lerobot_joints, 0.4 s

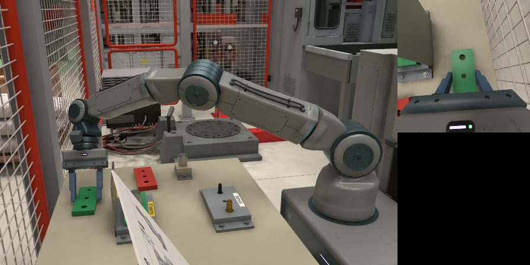R joints 15 62 -22 53 46 85 54, 693 -167 19, 3 49 -87, 100 -5 0, 54. Torso joints 434. Base. Camera 565 740 483, -18 -93 -32, -98 19 -1
{"j1.pos": 14.8, "j2.pos": 62.1, "j3.pos": -21.6, "j4.pos": 52.9, "j5.pos": 46.0, "j6.pos": 84.5, "j7.pos": 53.5, "grip.pos": 49, "t1.pos": 434.3, "forward.pos": 0.0, "left.pos": 0.0, "turn_left.pos": 0.0}

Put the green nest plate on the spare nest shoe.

{"j1.pos": 16.2, "j2.pos": 61.7, "j3.pos": -21.8, "j4.pos": 50.4, "j5.pos": 45.7, "j6.pos": 87.2, "j7.pos": 55.2, "grip.pos": 40, "t1.pos": 434.3, "forward.pos": 0.0, "left.pos": 0.0, "turn_left.pos": 0.0}
